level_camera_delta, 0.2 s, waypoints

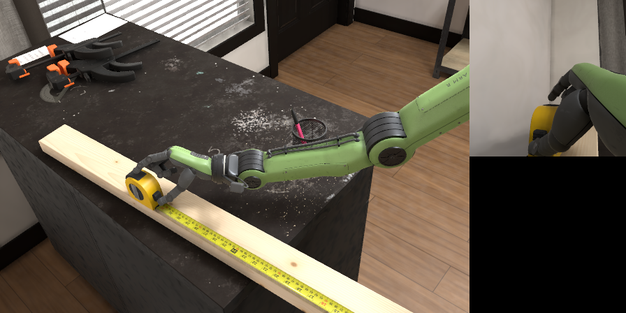R -247 699 719, -85 45 -28, -53 -74 42, 47, tips 16 4 125, 15 89 125, 6 44 75, -10 40 66. Camera 1709, -6 66 75, 100 9 0

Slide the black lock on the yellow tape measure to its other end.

R498507502500500499501t500500500i500500500m500499499r500500500
